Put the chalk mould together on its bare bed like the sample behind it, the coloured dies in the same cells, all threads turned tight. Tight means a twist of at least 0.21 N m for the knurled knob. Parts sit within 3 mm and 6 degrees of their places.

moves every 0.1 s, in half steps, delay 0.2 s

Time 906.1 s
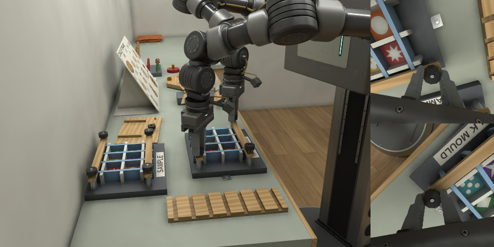C523 R535620537500600500442500419027e500520577 L503619476500600500437500423027e555524452

R499500502500546500500 L500500500500544500500
R499500502500542500500 L500500500500542500500
R499500502500540500500 L500500500500540500500
R499500502500546500500 L500500500500546500500
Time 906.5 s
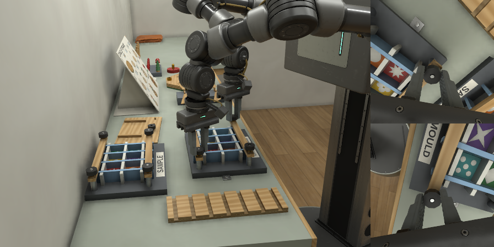C523 R535620537500600500415500447027e500519577 L503619476500600500412500452027e555522453

R499500502500572500500 L500500500500572500500e502496501
R499500502500602500500 L500500500500600500500e502496501
R499500502500622500500 L500500500500620500500e500500500
R499500502500624500500 L500500500500622500500e501500498
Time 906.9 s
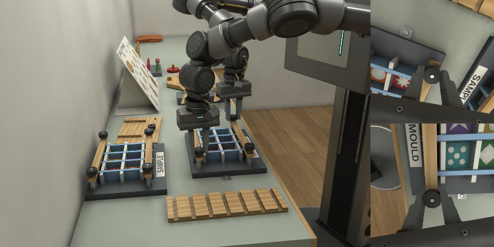C523 R535620537500600500400500493027e500520577 L503619476500600500400500498027e555521454

R499500502500626500500 L500500500500624500500e501500498
R499500502500620500500 L500500500500618500500e501500498
R499500502500594500500 L500500500500592500500
R499500502500562500500 L500500500500562500500e502500496
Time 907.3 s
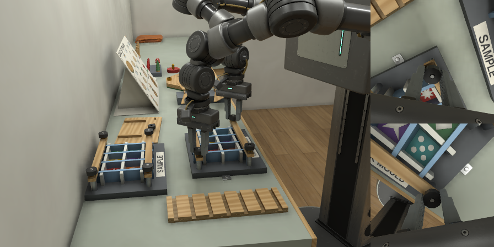C523 R535620537500600500428500570027e500520577 L503619476500600500431500573027e555521454

R499500502500546500500 L500500500500546500500
R499500502500542500500 L500500500500542500500
R499500502501540498500e501494498 L500500500500540500500e503500499
R499500502501546498500 L500500500500546500500
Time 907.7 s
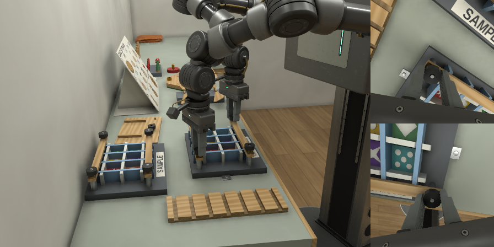C523 R535620537500600499459500591027e500520577 L503619476500600500463500593027e555521454

R499500502500572500500 L500500500500572500500e501506494
R499500502500602500500 L500500500500602500500
R499500502500620500500 L500500500500620500500e502500496
R499500502500620500500 L500500500500618500500e503500495
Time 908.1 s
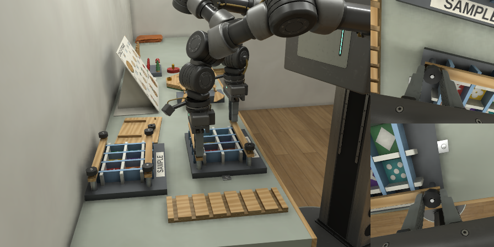C523 R535620537500600500506500600027e500519576 L503619476500600500510500599027e555521454

R499500502500594500500 L500500500500592500500
R499500502500564500500 L500500500500562500500
R499500502500546500500 L500500500500546500500e500504496
R499500502500542500500 L500500500500542500500
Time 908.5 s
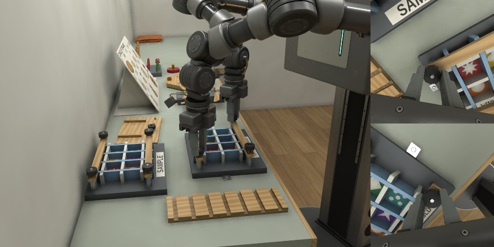C523 R535620537500600500566500575027e500520576 L503619476500600500568500573027e555520454

R499500502500542500500 L500500500500542500500
R499500502500546500500 L500500500500544500500e502500496
R499500502500572500500e501496503 L500500500500572500500e500502496
R499500502500600500500 L500500500500600500500e501500498
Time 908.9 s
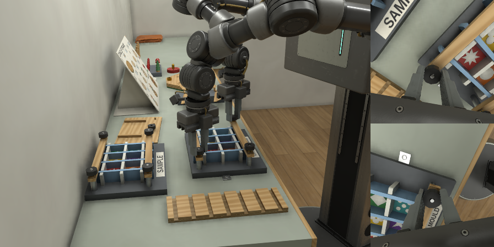C523 R535620537500600500585500552027e500520576 L503620476500600500587500550027e555521454

R499500502500618500500 L500500500500618500500e501500498
R499500502500618500500 L500500500500616500500
R499500502500594500500 L500500500500592500500
R499500502500562500510 L500500500500562500510
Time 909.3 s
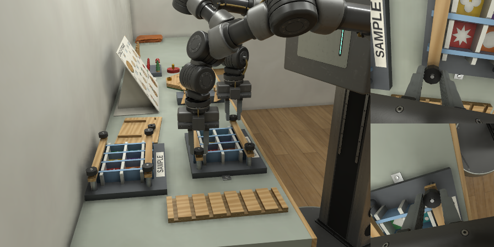C523 R535620537500600500598500481027e500520576 L503620476500600500598500479027e555520454

R499500502500530500509 L500500500500530500509
hold
hold
R502500501500492500500 L502498501500492500500
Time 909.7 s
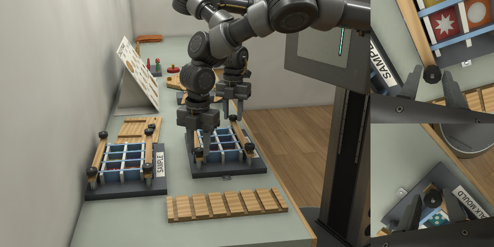C523 R535620537500600500589500454036e500520577 L503620476500600500588500452036e555519455

R502500501500452500500e502494496 L502498501500454500500
R500500500500410500500 L500500500500408500500
R501498498500382500500 L500502500500380500500
R500500500500376500500 L498500499500376500500
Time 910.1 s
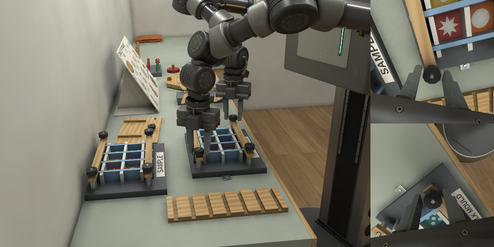C523 R535620537500600500598500482036e500520576 L503619476500600500598500480036e555520454

R500500500500376500500e500496500 L500500500500376500500
R500500500500376500500 L500500500500376500500
R500498500500376500500 L502500501500376500500
R500500500500376500500e499498502 L501500498500376500500
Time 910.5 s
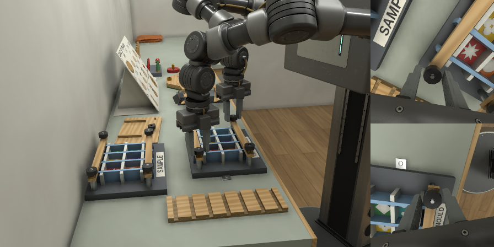C523 R535620537500600500578500562036e500520576 L503620476500600500579500561036e555527451

R500500500500378500500 L500500500500376500500e500514496
R500500500500378500500 L500500500500376500500e501500498
R500498500500378500500 L501498503500376500500e500490504
R500498500498376499500 L500498500500376500500
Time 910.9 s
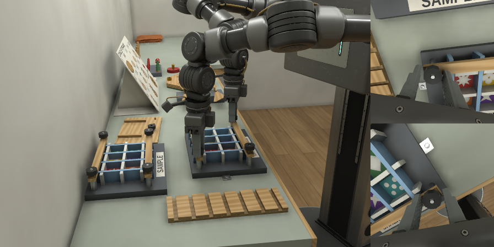C523 R535620537500600500506500600036e500519576 L503620476500600500506500600036e555530449

R500500500498376499500 L500498500500376500500e499500502
R500500500500376500500 L500500500500376500500e500500500
R500500500499378502500 L500500500500378500500e499500502
R502500501499378502500 L500500500500376500500e500502500
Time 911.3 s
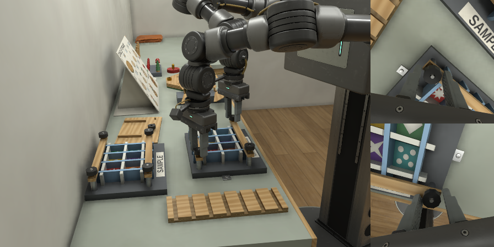C523 R535620537500600500428500570036e500520577 L503619476500600500428500570036e555530450

R500500500500376500500 L501500498500374500500e499500502
R500500500500382500500 L502500501500380500500e499500502
R500500500500408500500 L500500500500408500500
R502500501500440500481 L500500500500440500481e500498500
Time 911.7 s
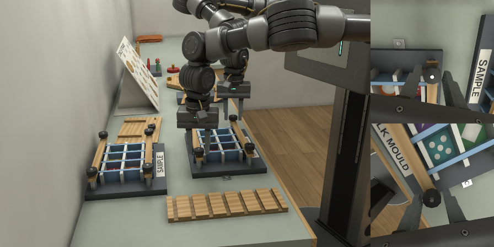C523 R535620537500600500400500494036e500519576 L503619476500600500400500493036e555530449

R500500500500470500500 L500500500500470500500
hold
R500500500
hold
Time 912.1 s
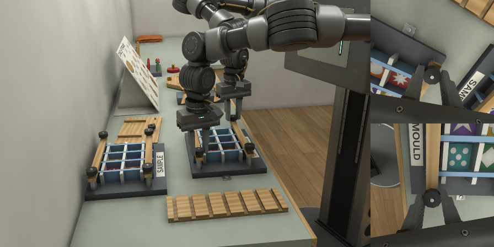C523 R535620537500600500406500467027e500520577 L503620476500600500406500466027e555530450

hold
R500500500500542500500 L500500500500546500500
R500500500500582500500e500498500 L500500500500592500500
R500500500500604500500 L500500500500616500500
R500500500500606500500 L500500500500616500500e501464516
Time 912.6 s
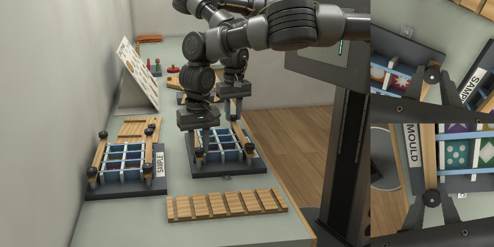C523 R535620537500600500400500493027e500520576 L503620476500600500400500495027e555528450

R500500500500608500500 L502500501500618500500
R500500500500608500500e500498500 L502500501500620500500
R498500499500608500500 L502500501500620500500e501486507
R497500501500608500500 L502500501500618500500e501494503
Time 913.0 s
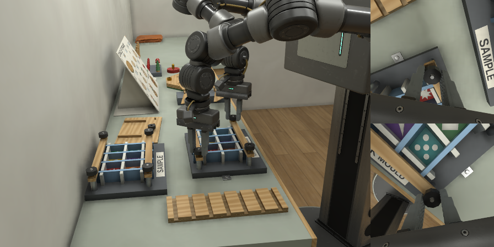C523 R535620537500600500421500561027e500520576 L503620476500600500427500569027e555522453

R497500501500608500500 L502500501500616500500e500498500
R497500501500608500500 L502500501500618500500e500498500
R497500501500608500500 L502500501500620500500e502500496
R497500501500608500500 L502500501500620500500e502500496
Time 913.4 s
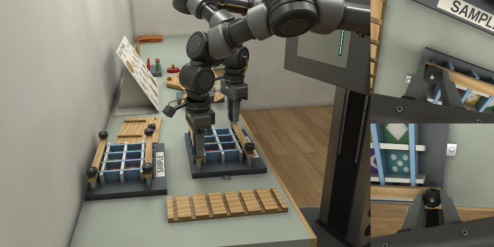C523 R535620537500600500482500598027e500520576 L503620476500600500499500600027e555521454

R497500501500608500500 L502500501500618500500e502500496
R497500501500608500500 L503500499500616500500e502498496
R498500504500610500500 L501500498500618500500e502498496
R498500504500606500500 L501500498500616500500e500504496
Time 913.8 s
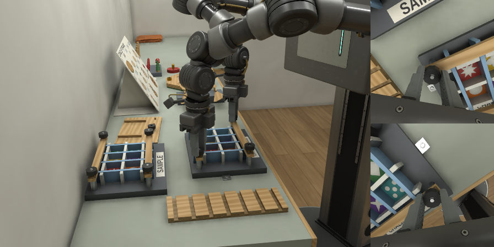C523 R535620537500600500554500584027e500520576 L503620476500600500572500569027e555521454

R498500504500590500500 L501500498500598500500
R498500504500570500500 L501498498500572500500
R498500504500542500500 L501498498500542500500
hold
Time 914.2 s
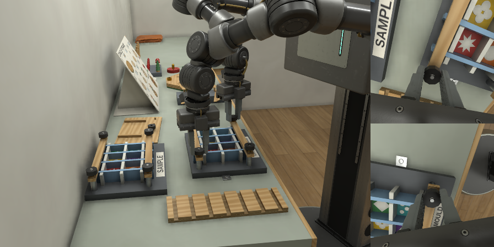C523 R535620537500600500592500538027e500520576 L503620476500600500599500510027e555520454

hold
hold
R500500500500500500500
hold
hold
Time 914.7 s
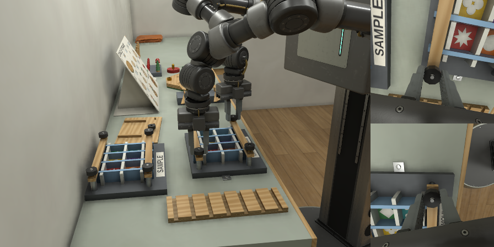C523 R535620537500600500595500532027e500520577 L503620476500600500600500503027e555520454

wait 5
R500500500500500500513 L500498500500502500513
hold
hold
L500500500
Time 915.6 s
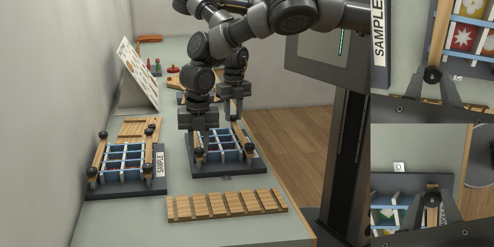C523 R535620537500600500595500532040e500520577 L503620476500600500600500502040e555520454

R500494500 L500496500
R499474502502502501500 L500482500e503496495
R493454505502496501500 L503466499500494500500e506490487
R466450510500468500500 L511464501500472500500
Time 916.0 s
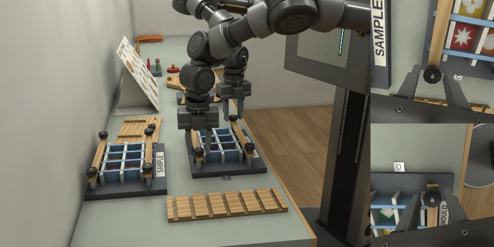C523 R535618537500600500595500532040e500519577 L503618476500600500600500502040e555519454

R437462516500436500500 L517472502500446500500
R409480522500412500500 L525486503500422500500
R396494525500400500503e494496571 L530496503500406500503
R392500525500394500500e496500563 L532500502500398500500
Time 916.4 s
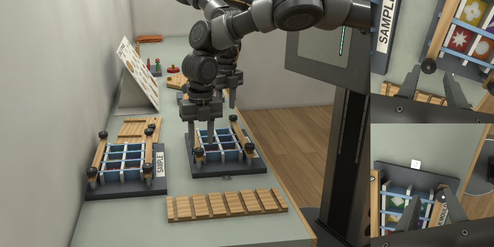C523 R524610540500600500577500563040e500513588 L506613477500600500594500534040e557518449

R394500526499392502500e499496551 L535498502500394500500
R391498527499390502500 L537498502501392498500
R388500528499386502500 L536500504501390498500e510504476
R387500527500386500500 L534500503500390500500e510498480
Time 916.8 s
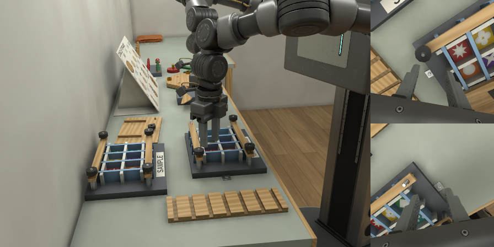C523 R502610545500600500515500599043e499513599 L513612477499600500549500587043e559521442

R387500527499386502500 L534500503500390500500e511490483
R389498526499386502500 L535498502501390498500e510500480
R389500526501386503500 L535498502501390498500e510492485
R400512522501396503500e493518483 L535498502500390500500e512494486
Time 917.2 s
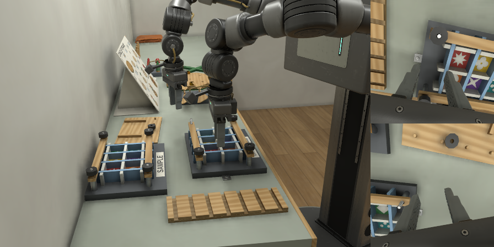C523 R480610551501600500442501581043e500512602 L520612478500600500476500597043e561521438

R415528519499408502500e486548488 L536500504500388500500e510492485
R446548514500442500500e482570500 L536500504501388498500e509494487
R473554509500474500500e486570502 L534498503501390498500e508500484
R492542503e491550505 L535498502500390500500e509494487
